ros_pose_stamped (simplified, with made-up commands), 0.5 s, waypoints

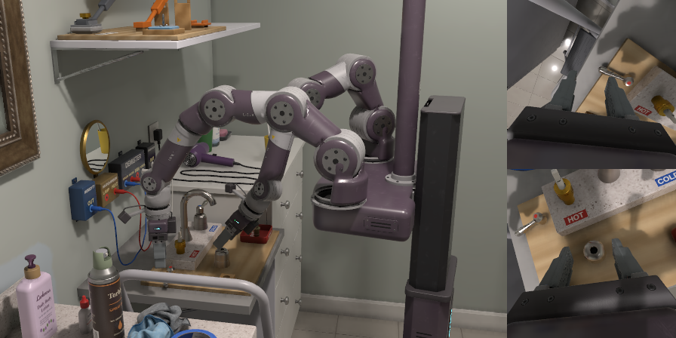R 438 24 97, 62 -4 -78, -5 -100 1, 62. L 534 226 108, 1 0 -100, 48 -88 1, 46. Base. Camera -241 1446 782, 36 -89 -29, -93 -38 -1
right_pose: {position: {x: 0.4383, y: 0.0236, z: 0.0971}, orientation: {x: 0.943, y: -0.024, z: 0.331, w: 0.012}}
right_gripper: {position: 0.0624}
left_pose: {position: {x: 0.5336, y: 0.2263, z: 0.1079}, orientation: {x: 0.968, y: 0.250, z: 0.003, w: 0.003}}
left_gripper: {position: 0.0461}
base: {forward: 0.0000, left: 0.0000, turn_left: 0.000}

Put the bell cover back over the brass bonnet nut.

right_pose: {position: {x: 0.4507, y: 0.0231, z: 0.0562}, orientation: {x: 0.943, y: -0.024, z: 0.331, w: 0.013}}
left_pose: {position: {x: 0.5336, y: 0.2263, z: 0.1080}, orientation: {x: 0.819, y: 0.572, z: -0.008, w: 0.035}}
base: {forward: 0.0000, left: -0.0002, turn_left: 0.000}
